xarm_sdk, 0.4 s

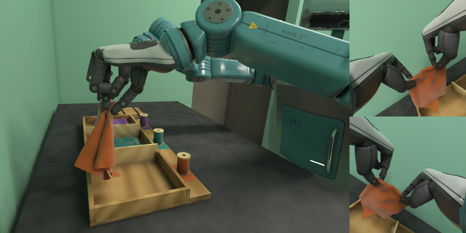R 784 -35 996, 35 26 -90, 93 4 38, 0, tips 15 31 124, 18 45 123, 7 44 67. L 783 49 998, 36 -26 -90, -93 3 -38, 0, tips 15 -28 124, 18 -44 123, 7 -44 67. Base. Camera 817 428 1087, -39 -88 -28, -92 38 7
right.set_servo_cartesian([783.9, -35.1, 995.8, 157.2, -13.3, 98.1])
right.set_gripper_position(0)
right.move_thumb(15.1, 31.2, 124.0)
right.move_index(17.7, 45.0, 123.5)
right.move_middle(6.6, 43.9, 66.8)
left.set_servo_cartesian([782.5, 49.4, 997.5, -157.2, -13.1, -97.2])
left.set_gripper_position(4)
left.move_thumb(15.1, -28.3, 124.1)
left.move_index(17.9, -43.7, 123.0)
left.move_middle(6.6, -43.8, 67.2)
base.move(0.0, 0.0, 0.0)

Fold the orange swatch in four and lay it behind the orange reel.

right.set_servo_cartesian([783.9, -35.1, 995.7, 157.3, -13.3, 98.1])
right.move_thumb(15.2, 34.7, 123.3)
right.move_index(17.9, 41.4, 122.1)
right.move_middle(6.7, 43.9, 67.0)
left.set_servo_cartesian([782.5, 49.5, 997.4, -157.2, -13.1, -97.2])
left.set_gripper_position(3)
left.move_thumb(15.3, -30.4, 123.2)
left.move_index(17.9, -42.6, 122.8)
left.move_middle(6.6, -43.8, 67.3)
base.move(0.0, -0.2, 0.0)
